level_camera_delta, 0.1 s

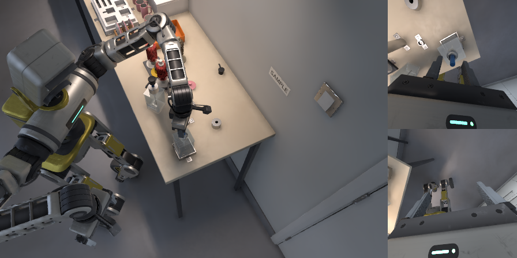R -248 823 174, 0 100 0, -33 0 -94, 110. L -30 935 537, 0 100 0, -25 0 -97, 47. Base. Camera 1120, 1 87 50, 100 -1 0

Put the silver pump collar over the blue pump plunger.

R500500500 L505479505500490500524 B500500500
